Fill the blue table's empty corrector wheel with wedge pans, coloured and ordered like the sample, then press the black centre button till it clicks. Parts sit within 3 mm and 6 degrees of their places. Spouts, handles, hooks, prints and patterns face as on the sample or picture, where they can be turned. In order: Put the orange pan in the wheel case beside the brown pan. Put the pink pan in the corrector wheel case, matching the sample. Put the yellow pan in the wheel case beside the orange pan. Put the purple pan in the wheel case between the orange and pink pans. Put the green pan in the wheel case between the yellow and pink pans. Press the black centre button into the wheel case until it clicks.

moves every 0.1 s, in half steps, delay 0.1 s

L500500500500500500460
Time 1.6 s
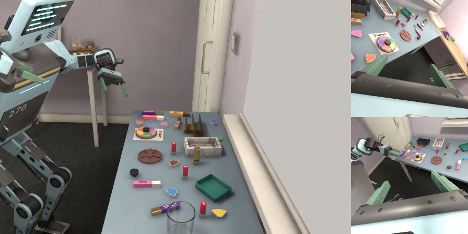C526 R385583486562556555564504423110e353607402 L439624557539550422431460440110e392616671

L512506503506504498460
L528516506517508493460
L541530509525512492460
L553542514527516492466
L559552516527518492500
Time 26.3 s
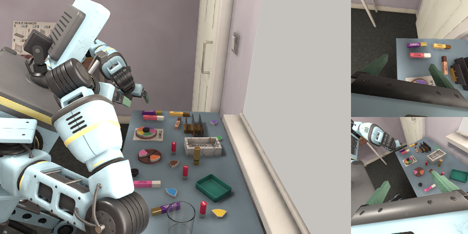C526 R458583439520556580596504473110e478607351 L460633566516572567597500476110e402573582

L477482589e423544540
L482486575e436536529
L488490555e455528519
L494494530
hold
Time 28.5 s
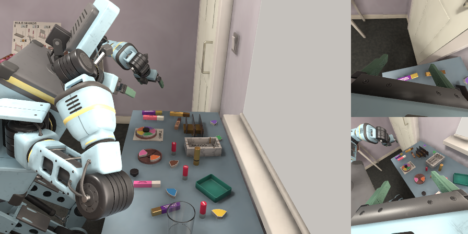C526 R460583460531556577591504459110e468607371 L479628606526572565593500463110e408585623

B514535476
B513534478
B513531480
B512528482
B510524484
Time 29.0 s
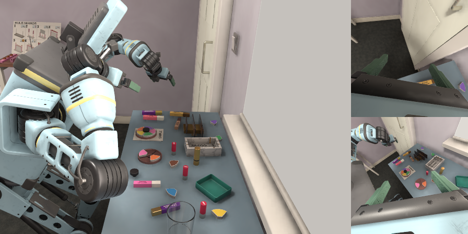C526 R463583472538556573588504452110e463607382 L494629617531572562589500455110e425585639

B508521486
B506517489
B505512492
B503507495
hold
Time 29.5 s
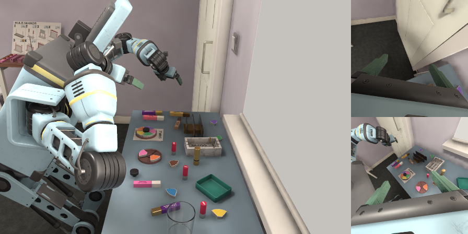C526 R465583479541556571585504448110e461607389 L504629622534572560587500451110e436585648

hold
hold
hold
hold
R523510482496508502460
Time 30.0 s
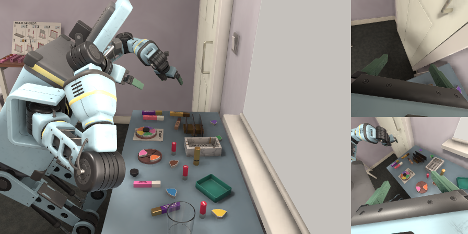C526 R465583479541556572585504447110e461607389 L504629621534572560587500451110e436585648

R549520463494518504460
R568532449492524503460
R578540442492526505461
R583546438492526505500
R581550438492526505500
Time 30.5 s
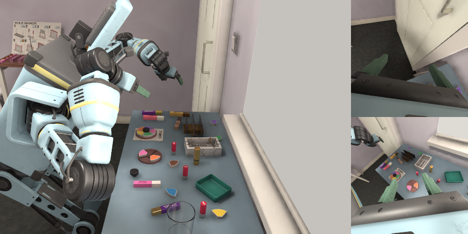C526 R478589469550561561576504435058e454612384 L504629621534572560587500451110e436585648

R579552440494524506500
R578554442494524506500
R576556441494522504500
R576556441494522504500
R574558443494522506500
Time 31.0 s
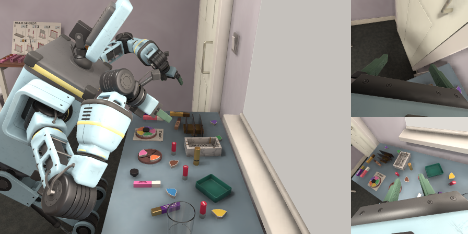C526 R499603453558568545560503420048e443620378 L504629621534572560587500451110e436585648

R572560445494522506500
R572562445494522506500
R572564445496522506500
R570566447496522506500
R568568449495522508500
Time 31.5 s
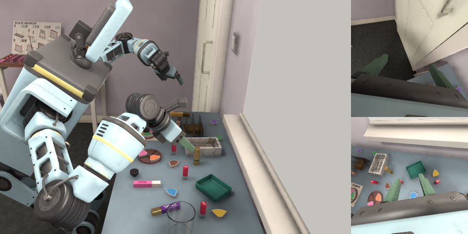C526 R520622436561574528541501409048e440626378 L504629621534572560587500451110e436585648

R568570451495522508500
R566574451495524508500
R562578454497526508500
R557578456497526510500
R551582462497528510500
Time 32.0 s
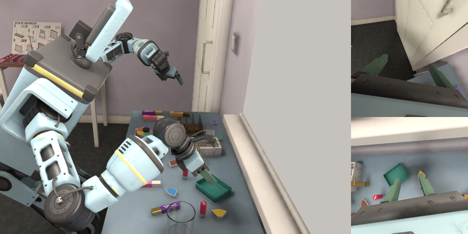C526 R536639423560579514522500402048e443631381 L504629621534572560587500451110e436585648

R544580469497530510500
R530570480499528510500
R517554489499524508500
R506530496500514504500
R502510500
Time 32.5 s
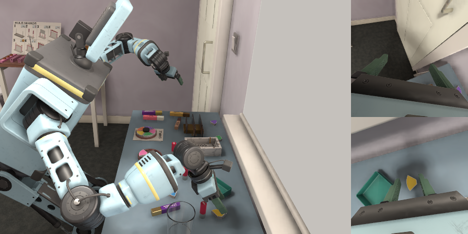C526 R546660415553585498496500400048e449637388 L504629621534572560587500451110e436585648

hold
hold
R496510502
R494522502500500500496
R494526500
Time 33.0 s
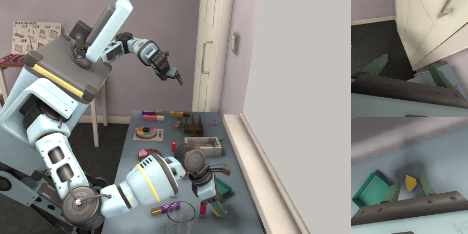C526 R545662415553585497495500400048e449638388 L504629621534572560587500451110e436585648

R498520500
R500512500
hold
hold
R500500502500500500496
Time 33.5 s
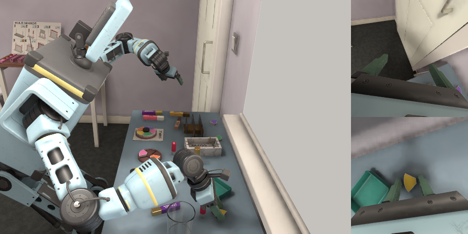C526 R545665415553585497495500400044e447639388 L504629621534572560587500451110e436585648

hold
R500500500500500500496
hold
R500498500500500500496
hold
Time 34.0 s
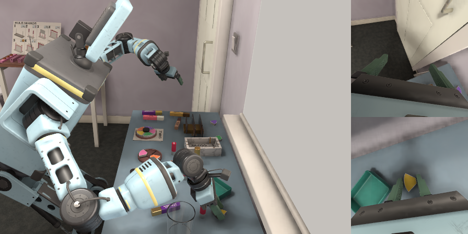C526 R545665415553585497495500400032e447639388 L504629621534572560587500451110e436585648

R500500500500500500496
hold
R500500500500500500496
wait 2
R500470502500506500500
R496440506500512500500
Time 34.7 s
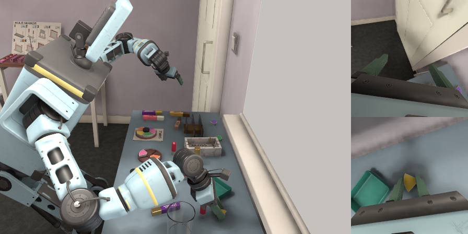C526 R545665415553585497495500400031e447639388 L504629621534572560587500451110e436585648

R485420519500522500500
R473416536500530500500
R460426555500534500500
R449444570500532502500e538474523
R444462580500530502500e537460517
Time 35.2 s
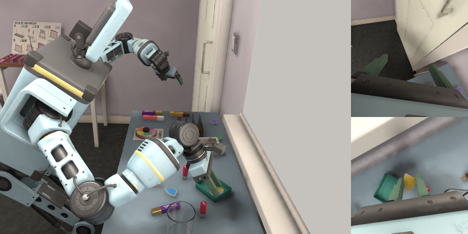C526 R540646423552584486474500403031e455635391 L504629621534572561587500451110e436585648

R442472584500528502500e539454519
R437484588502528502500e542458527
R437494590502526502500e544452531
R437502590500524502500e544428529
R435504589500524502500e545412537
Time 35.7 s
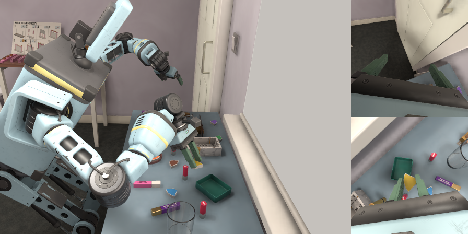C526 R524640446546585473450500414031e465623398 L504629621534572561587500451110e436585648

R435510587502524502500e544414549
R435516587502524502500e545424569
R437522588500526502500e544438581
R438524586500528500500e540446589
R438530584502528500500e533452595
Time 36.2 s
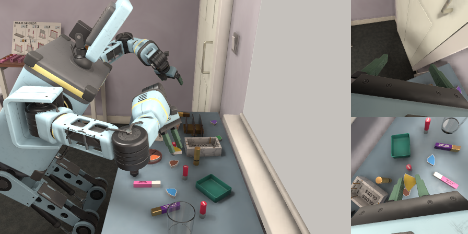C526 R507643469539584463432500427031e478602413 L504628621534572561587500451110e436584648

R440536584502530502500e527456600
R444544576502532502500e520464604 Le500502500
R451550567502534500500e513466599
R465552546500532500500e506484577
R480540527502528500500e502492550
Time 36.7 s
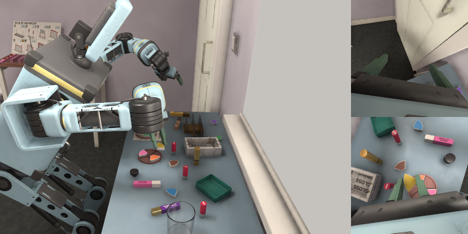C526 R492654490527585454414500449031e485592441 L504629621534572561587500451110e436585648

R491526509502518500500e500498522
R498510502e502500506
Re500500500
hold
hold
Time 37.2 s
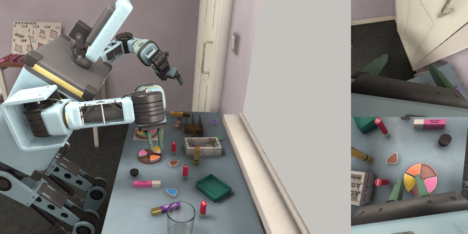C526 R489659494521585451408500462031e485591447 L504629621534572560587500451110e436584648

hold
R502512500e500500502
R502522498e500498506
R502524498e500496506
R500518500e499494508
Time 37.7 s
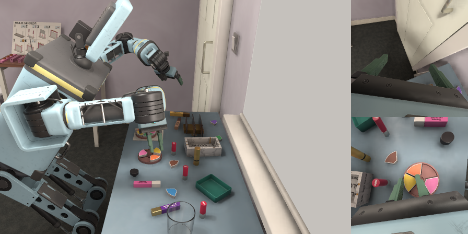C526 R490662493521585451408500462031e485590448 L504629621534572560587500451110e436585648

Re500492506 Le500496498
hold
hold
hold
R500500500500500500510
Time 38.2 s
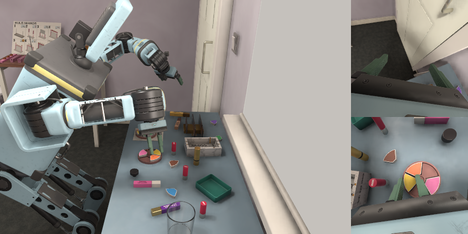C526 R490664493521585451408500462031e485589449 L504629621534572561587500451110e436584648

R500500500500500500506
hold
hold
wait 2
R502474496e492464501 L519504483500498500496
R505448486498500500500e484436495 L543510465498496502500
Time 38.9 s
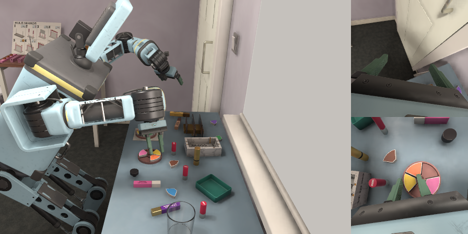C526 R490664493521585451408500462037e485589449 L504629621534572561587500451110e436584648

R511434461496500500500 L560514448498496502496
R515436435496500500500 L571520439498494502500
R520442419496500498500 L575522433498494500496
R523448411496500498540 L575526433498496500500
R523452409496500498540 L575528435498496500496
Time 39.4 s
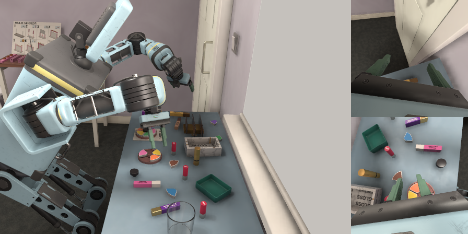C526 R493647479522583449408500461037e480575437 L522634606530574561589500455098e455581634

R525456408496500498540 L575530437498496500500
R525460408496500500540e460480415 L573532437498496500496
R525460406496500500540e456484419 L573534437496496500500
R523462407496500498528e454490420 L573538437496496500496
R523464405496500498500e451498424 L571542439498496500500
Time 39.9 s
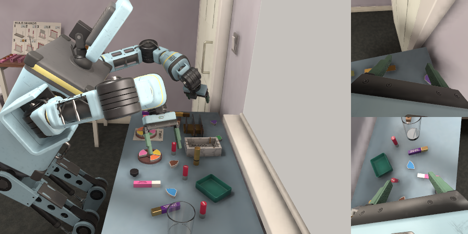C526 R499636454523581446408500461103e470570414 L541642588526576560591500460086e472586612

R525464406496500500500e449502426 L566546445498494500496
R525466406496500500500e449506432 L558548452496494500500
R523466405496500498500e448508438 L543546467496494500496
R523466405496500498500 L526542480498496500500
R523468407494500498500e458530447 L511524493500498500496
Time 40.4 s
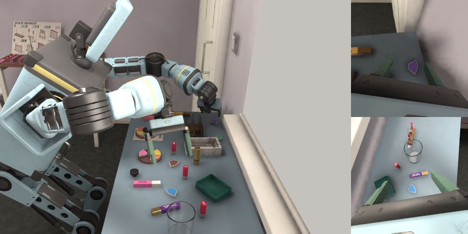C526 R505627428524580444408500461110e456571395 L555655575522578559594500465078e481597589

R522472415494502498500e465532455 L504508498
R517478429494502498500 L502498502500500500496
R514482449494500498500
R508490473 L500500502500500500496
hold
